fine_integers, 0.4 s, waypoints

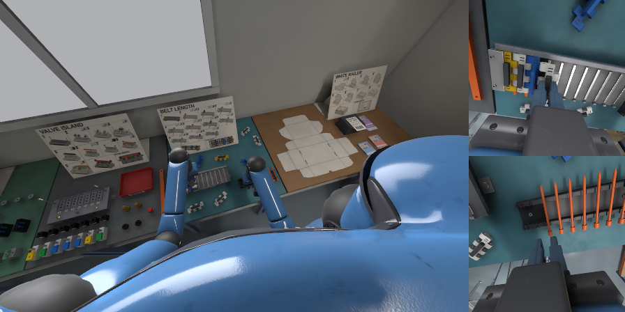R 366 -184 64, 0 1 -100, 0 -100 -1, 14. L 475 106 85, -1 0 -100, 1 -100 0, 9. Base. Camera 97 -19 848, 51 -14 -85, -27 -96 0
36629,-18396,6382,-31293,32,8,1383,47514,10556,8487,-31410,-90,92,869,0,0,0

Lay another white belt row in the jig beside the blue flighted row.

36433,-18616,5951,-31395,31,60,1383,47506,10617,8199,-31411,-95,76,40,6,-2,-4
